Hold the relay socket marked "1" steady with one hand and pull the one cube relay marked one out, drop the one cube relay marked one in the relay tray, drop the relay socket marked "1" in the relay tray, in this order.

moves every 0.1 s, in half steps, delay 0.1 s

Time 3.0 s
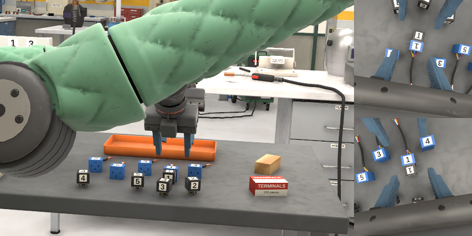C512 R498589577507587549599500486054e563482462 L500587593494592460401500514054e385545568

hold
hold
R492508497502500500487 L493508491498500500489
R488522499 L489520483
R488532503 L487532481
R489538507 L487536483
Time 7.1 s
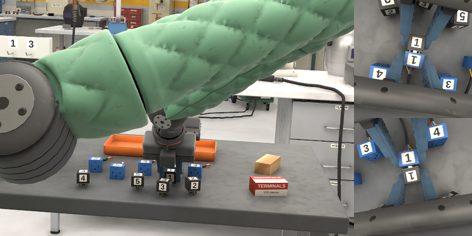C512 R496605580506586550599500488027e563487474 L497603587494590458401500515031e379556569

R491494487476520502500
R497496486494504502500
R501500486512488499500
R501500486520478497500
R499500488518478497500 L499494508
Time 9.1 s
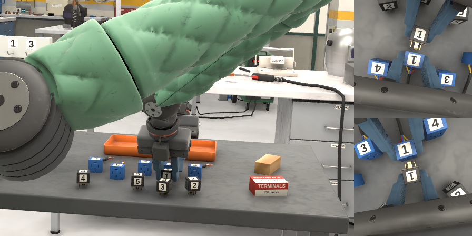C512 R496605578507589545599500484027e560482475 L497603588494591459401500514031e380555569

L500494496
R494496500
L494496500
hold
hold
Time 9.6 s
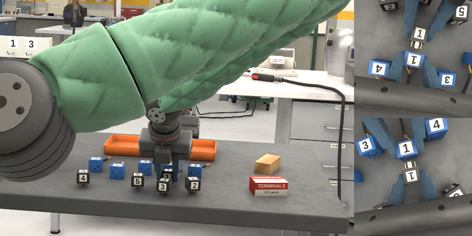C512 R495605578507588547599500486027e561483475 L497603588495591459401500514031e379555570

hold
R502496496 L500496494
R500496496 L500496496
hold
hold
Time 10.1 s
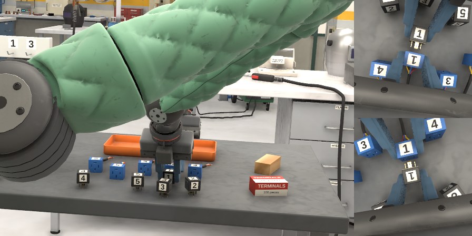C512 R496605577507588547599500486027e561483474 L498603588494591459401500514031e380555569

hold
R498486498 L498480498
R498472498e492486499 L498460498500496500500
R498458500e490478493 L498442500500484500500
R498452504e490476493 L495438508500472500500
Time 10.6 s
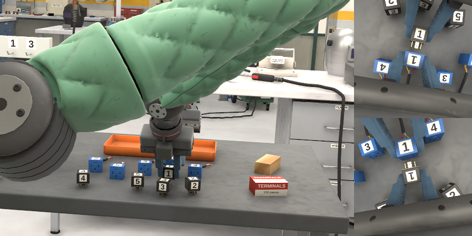C512 R496600577507588547599500486027e560480472 L498596588496591459400500509031e379552570

R502452522e483472507 L492446528500466500500
R507458541e478476523 L491464545500464498500
R508474557502498500500e477484539 L488482557500464500500
R511488569e478494553 L488492563500464500500
R513494573 L488496563500464500500
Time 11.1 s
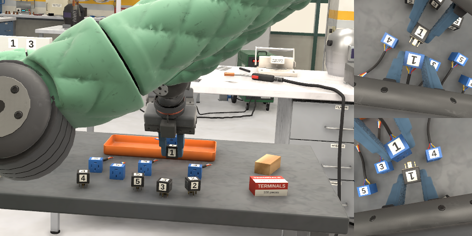C512 R498592590506588548599500486027e555473476 L496588601510591460403500476031e374548572

R513494571 L486496563502464500500
R511492571 L486496563502464500500
R511494569 L484494563502464498500e506496498
R511494571 L484496563500464498500e508496497
R511494571 L486494565500464500500e517498491
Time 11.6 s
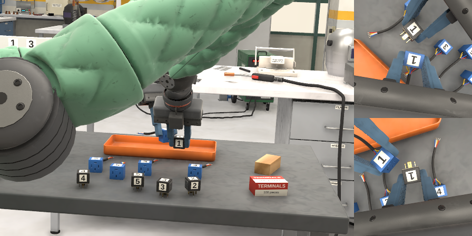C512 R502591610506588548599500486027e548472490 L492588619523591466417500445031e370547574

R511496573502500500500 L488496565502464500500e523498492
R511494571e492540556 L488494563502464500500e523496492
R511492571504500498500e502552554 L486494559502464500500
R513496569e494548558 L486496553500464500500
R513494571 L487496547500464500500
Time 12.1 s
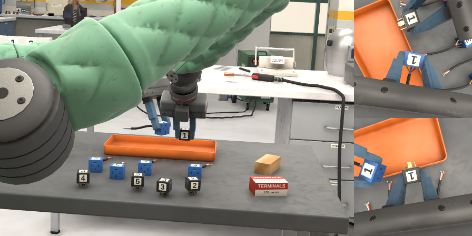C512 R506591630507587549599500486027e546480501 L490588636532591475440499420031e369545574

R509496571 L487496541502464498500
R508506559 L490496533502466498500
R507518547 L492494528500466500500
R504524524502500500500 L497494518500470500500
R502524506 L497496512502476500500
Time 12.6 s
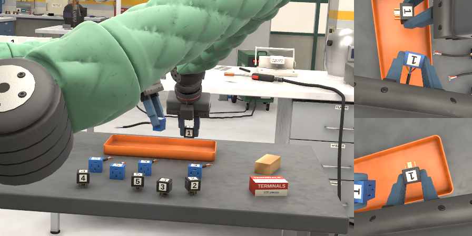C512 R509595645507587549599500486027e541484512 L488588646539591487468500405031e365545576

R498512498 L496496506
hold
hold
hold
R498498498
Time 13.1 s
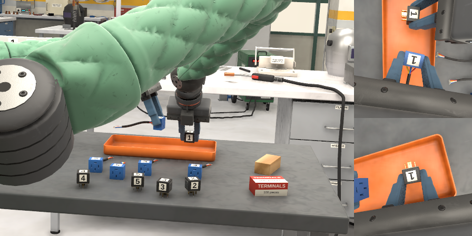C512 R509597645507587550599500486027e541485513 L488588647539591489473500404031e364545576

L498496496500498500500
hold
R496496498
L496496498
hold
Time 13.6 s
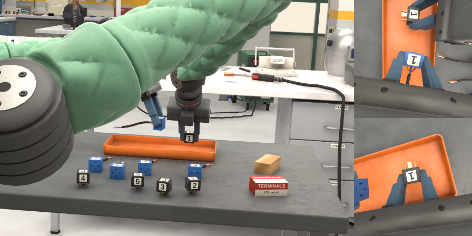C512 R508598645507587549599500486027e541485513 L488588647539591490474500403031e364545576

hold
hold
R500516496
R500534496
R500536496
R500524496500500500514
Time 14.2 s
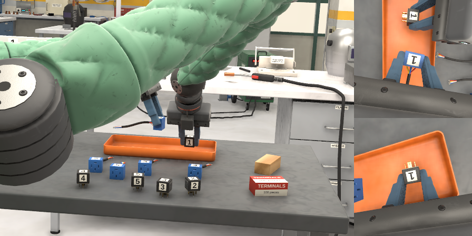C512 R509603645507587549599500486027e541488515 L488588647539591490474500403031e364545576

R498510496
hold
hold
hold
hold
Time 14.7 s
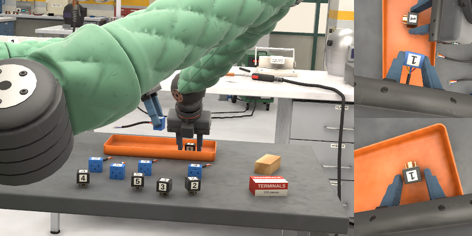C512 R509605645507587549599500486041e541488515 L488588647539591490474500403031e364545576

hold
R498496498
hold
R496494498
hold
R498494498
hold
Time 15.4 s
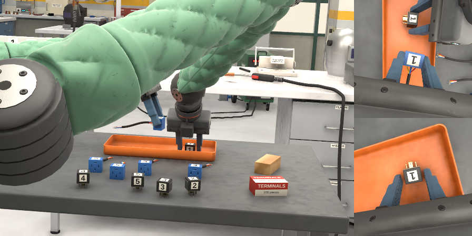C512 R509605645506587549599500486041e541488515 L488588647539591489474500403031e364545576

hold
R496474494 L502510494
R497452490 L507524492
R495432482 L513538491e549520485
R494424470 L515542491
R493424455 L515542491
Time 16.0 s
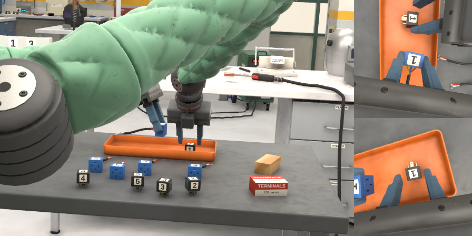C512 R509595642507587549599500486041e543483508 L490595646539591489474500404031e367548575

R490436443 L511538493
R490450447 L508528495
R491464459 L504516496500500500514
R494480476 L500506498
hold
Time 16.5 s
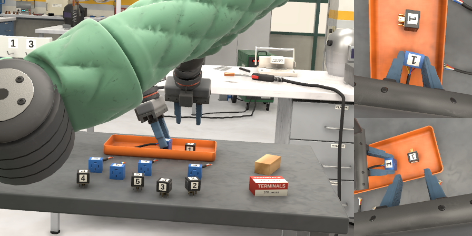C512 R507582630506587550599500486041e547477497 L493603645539591489474500403042e370553574

hold
R498496498
hold
hold
hold
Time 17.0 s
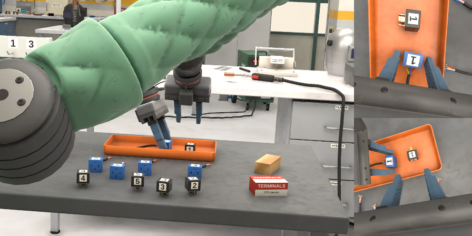C512 R507581630507587549599500486041e547477496 L493604645539591489474500404045e370553574

L496496498
hold
hold
R498496496
L496496498
hold
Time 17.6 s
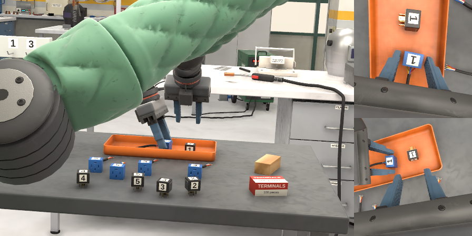C512 R507582630506587549599500486041e547477496 L493604646539591489474500404045e370553574

hold
hold
R498496498502500498540 L496468498
R498496498502500498540 L496436496
R498496498500500500540 L491410485
R498496498500500500540 L488400475500500500540e500456500
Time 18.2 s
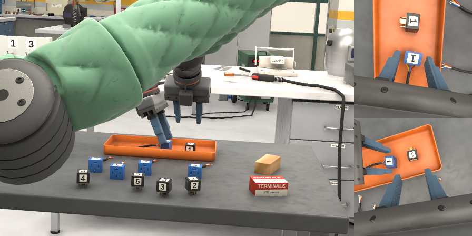C512 R507582630507586550599500486064e547477497 L493595645539591489474500404045e368547575

R496496498500500500535e495508522 L484412473500500500540e498460502
R496496498e495512518 L486430473500502500540e500472500
L491464481500502500536
L496484494500500500500
hold
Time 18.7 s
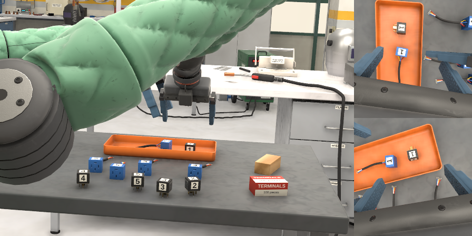C512 R507581630507587550599500486110e547477497 L490578640539592490473500404110e362540576

hold
hold
hold
hold
hold
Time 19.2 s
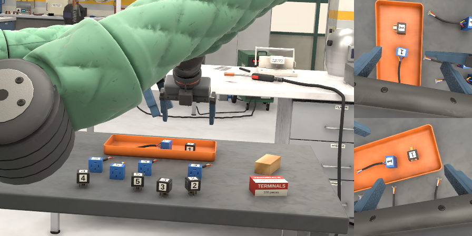C512 R507582630507587550599500486110e547477497 L490578640539591489473500404110e362540576

hold
hold
hold
hold
hold
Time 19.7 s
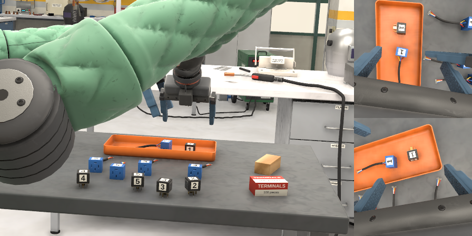C512 R507582630507587550599500486110e547477497 L490579640539591489473500404110e362540576

hold
